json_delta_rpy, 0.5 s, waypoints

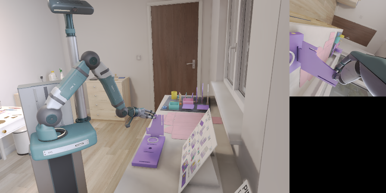R 24 610 169, 50 78 -38, -83 56 5, 0, tips 14 40 124, 22 53 125, 3 54 126. Base. Camera 1098 -5 669, -85 44 -28, 47 88 -5

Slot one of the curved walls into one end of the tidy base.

{"arm": {"position": {"x": -0.6, "y": -0.9, "z": -8.0}, "thumb": {"thumb_x": 6.2, "thumb_y": 16.7, "thumb_z": -6.2}, "index": {"index_x": -1.6, "index_y": -10.6, "index_z": -4.6}, "middle": {"middle_x": 1.0, "middle_y": -6.0, "middle_z": -4.0}}}
